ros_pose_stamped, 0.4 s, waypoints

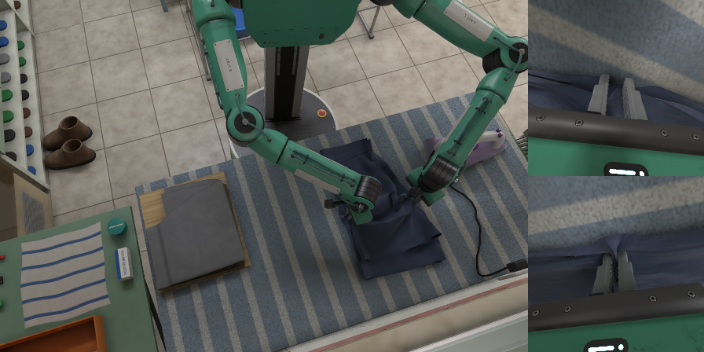R 632 143 837, 0 0 -100, -97 -23 0, 7. L 585 357 835, 1 0 -100, 88 47 1, 19. Base. Camera 973 -144 2037, -38 2 -93, 6 100 -1
right_pose: {position: {x: 0.6315, y: 0.1431, z: 0.8369}, orientation: {x: 0.785, y: -0.619, z: 0.000, w: 0.001}}
right_gripper: {position: 0.0067}
left_pose: {position: {x: 0.5848, y: 0.3571, z: 0.8348}, orientation: {x: 0.516, y: 0.857, z: 0.001, w: 0.005}}
left_gripper: {position: 0.0194}
base: {forward: 0.0000, left: 0.0000, turn_left: 0.000}

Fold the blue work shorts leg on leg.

right_pose: {position: {x: 0.6314, y: 0.1427, z: 0.8319}, orientation: {x: 0.786, y: -0.618, z: 0.003, w: 0.002}}
right_gripper: {position: 0.0051}
left_pose: {position: {x: 0.5846, y: 0.3567, z: 0.8305}, orientation: {x: 0.516, y: 0.857, z: -0.001, w: 0.003}}
left_gripper: {position: 0.0056}
base: {forward: 0.0000, left: 0.0002, turn_left: 0.000}
